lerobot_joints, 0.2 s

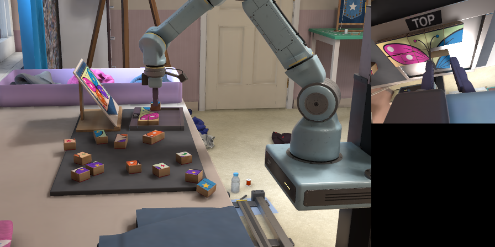R joints 29 32 7 100 -20 57 -30, 530 -209 74, -1 0 -100, -9 -100 0, 31. Torso joints 375. Camera 625 1346 482, -12 -95 -30, -99 12 1
{"j1.pos": 28.7, "j2.pos": 31.8, "j3.pos": 6.7, "j4.pos": 99.5, "j5.pos": -20.3, "j6.pos": 57.4, "j7.pos": -29.8, "grip.pos": 43, "t1.pos": 374.6}

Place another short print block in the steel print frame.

{"j1.pos": 29.3, "j2.pos": 32.1, "j3.pos": 7.2, "j4.pos": 99.6, "j5.pos": -19.7, "j6.pos": 57.2, "j7.pos": -30.4, "grip.pos": 37, "t1.pos": 374.5}
